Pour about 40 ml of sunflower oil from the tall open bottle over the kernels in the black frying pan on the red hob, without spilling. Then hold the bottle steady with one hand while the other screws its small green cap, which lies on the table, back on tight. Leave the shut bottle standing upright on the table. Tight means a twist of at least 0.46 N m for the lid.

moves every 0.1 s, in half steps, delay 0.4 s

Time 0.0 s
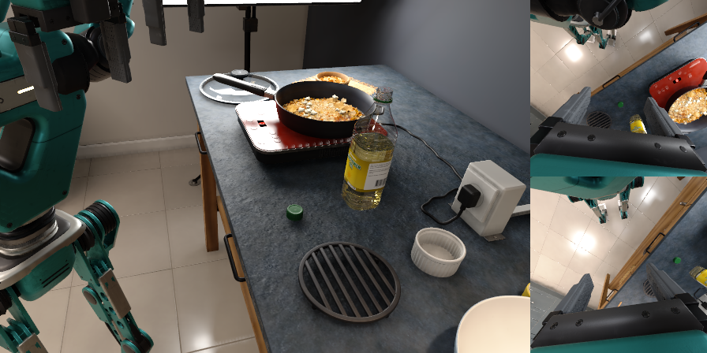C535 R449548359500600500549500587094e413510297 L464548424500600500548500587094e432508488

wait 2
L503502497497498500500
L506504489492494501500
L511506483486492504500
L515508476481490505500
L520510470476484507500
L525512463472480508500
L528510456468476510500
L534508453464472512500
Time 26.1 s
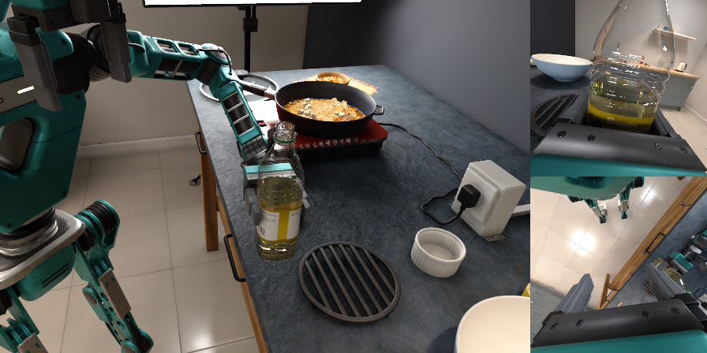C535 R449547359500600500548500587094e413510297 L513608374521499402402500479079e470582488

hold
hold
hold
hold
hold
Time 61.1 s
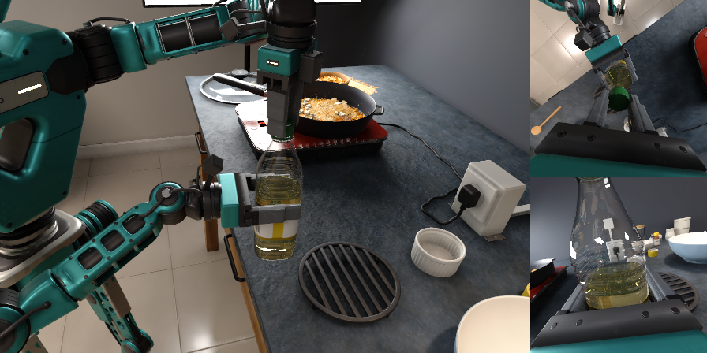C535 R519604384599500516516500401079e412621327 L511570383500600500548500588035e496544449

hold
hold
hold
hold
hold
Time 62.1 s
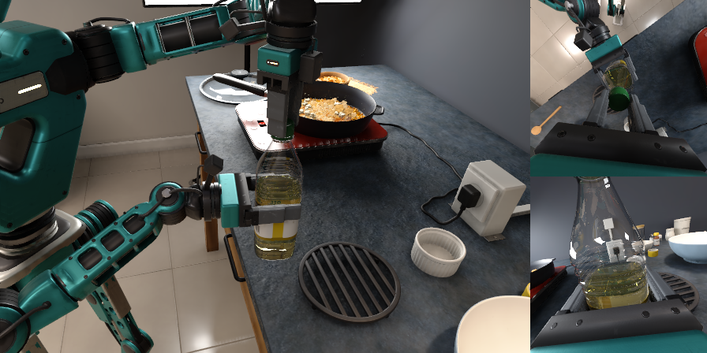C535 R519604384599500516516500401079e412622327 L511570383500600500548500588035e496544449

hold
hold
hold
hold
hold
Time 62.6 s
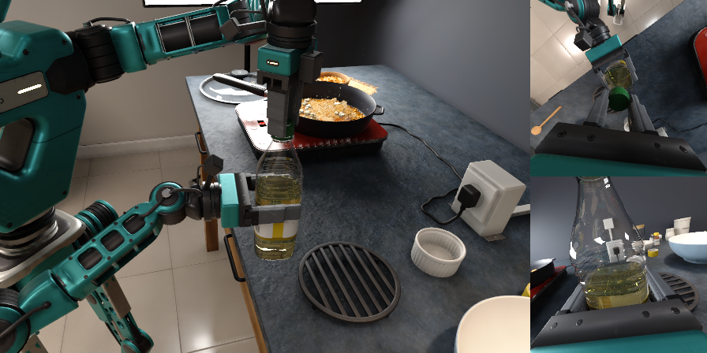C535 R519604384599500516516500401079e412621327 L511570383500600500548500588035e496544449

hold
hold
hold
hold
hold
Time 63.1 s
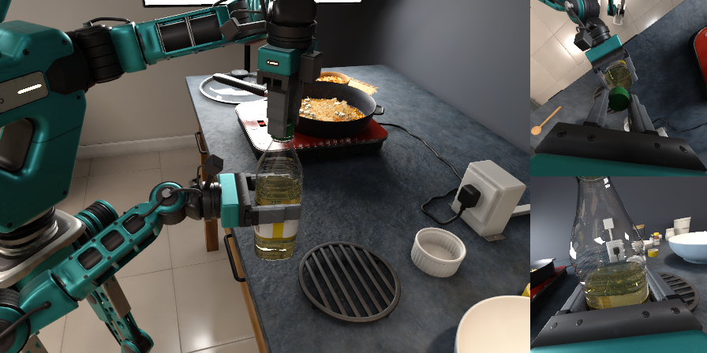C535 R519604384599500516516500401079e412621327 L511570383500600500548500588035e496544449

hold
hold
hold
hold
hold
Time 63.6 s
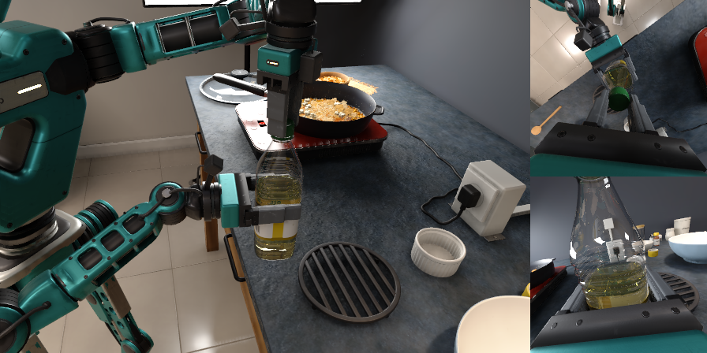C535 R519604384599500516516500401079e412622327 L511570383500600500548500588035e496544449

hold
hold
hold
hold
R500500500500494500516 L500500500500504500525
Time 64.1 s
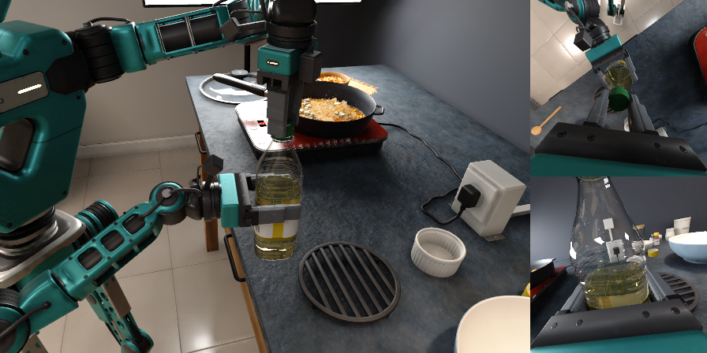C535 R519604384599500516516500401079e412622327 L511570383500600500548500588035e496544449

hold
hold
hold
hold
hold
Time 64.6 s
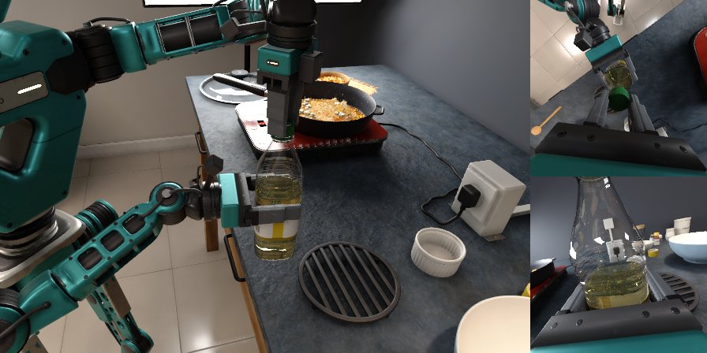C535 R519604384599500516516500401083e412621326 L511570383500600500548500588037e496544449

R497500500
R491500498 L500494500e498490499
R484500497 L500486500e495480503
R470498496 L500474500e493472502
R457496493 L499466507e491468505
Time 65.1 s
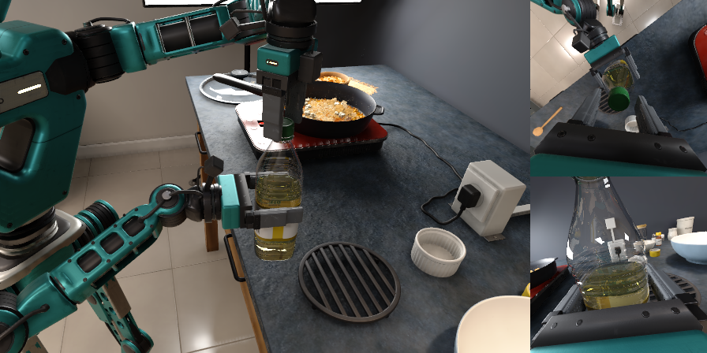C535 R519604384598500518518500402094e412621325 L511570383500600500549500587060e496544449

R442492489 L498462519e486466514
R432494488 L495462532e481464526
R429492488 L492466548e476468542
R431492487 L490474559e472476552
R441494490 L489484561e474484551
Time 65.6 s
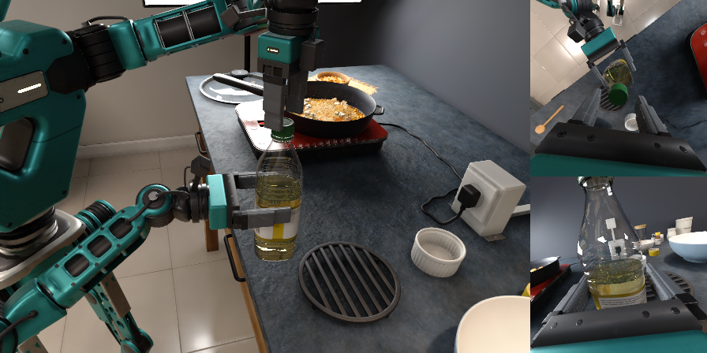C535 R511603383598500518518500402094e406624321 L511564384500600500550500587060e494537450

R455496492 L491490552e475492549
R469498493 L494496536e482496534
R481498495 L497498523e488496521
hold
L500500503
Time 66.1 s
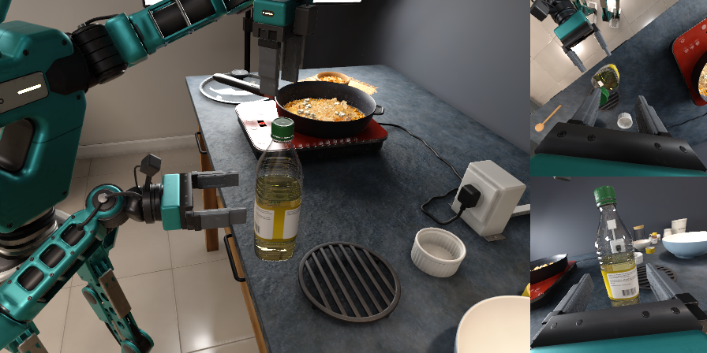C535 R493601380598500518518500402094e395628315 L509557398500600500549500587060e487531463

L500500500
hold
R499500502
hold
hold
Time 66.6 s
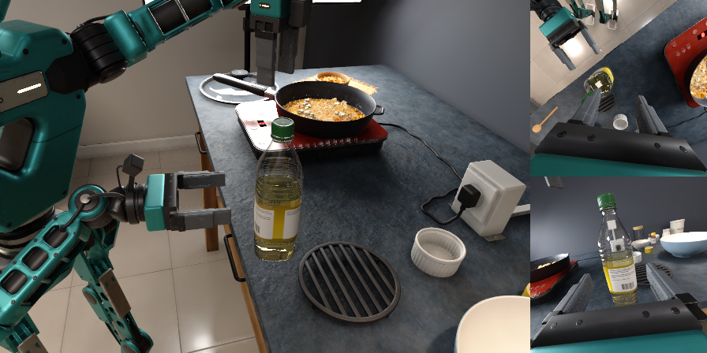C535 R489601379598500518518500402094e393628315 L508557402500600500550500587060e485531466

hold
hold
hold
hold
hold
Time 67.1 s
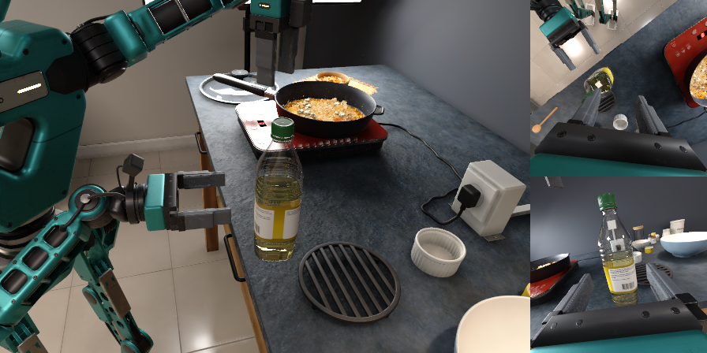C535 R489601379598500518518500402094e393629315 L508557402500600500549500587060e485531466

hold
hold
hold
hold
hold
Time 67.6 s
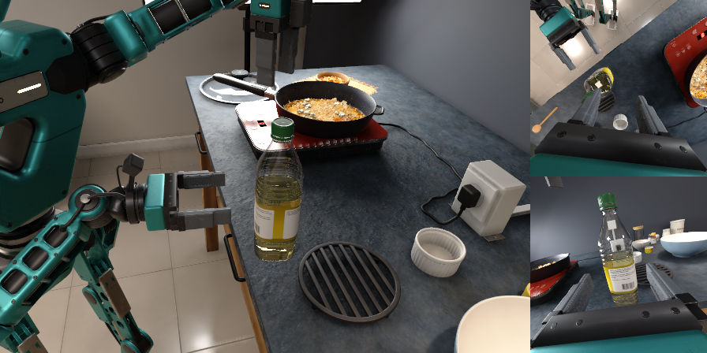C535 R489601379598500518518500402094e393629315 L508557402500600500549500587060e485531466

hold
hold
hold
hold
hold
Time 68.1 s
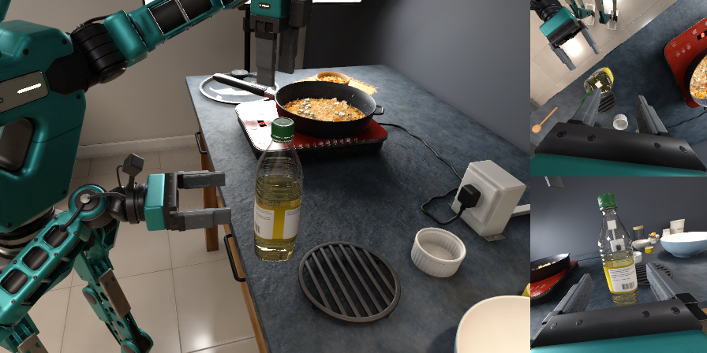C535 R489601379598500518518500402094e393629315 L508557402500600500549500587060e485531466

hold
hold
hold
hold
hold
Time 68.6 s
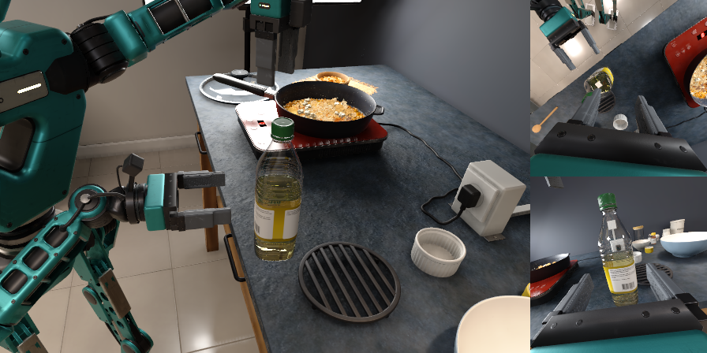C535 R489601379598500518518500402094e393629315 L508557402500600500549500587060e485531466

done
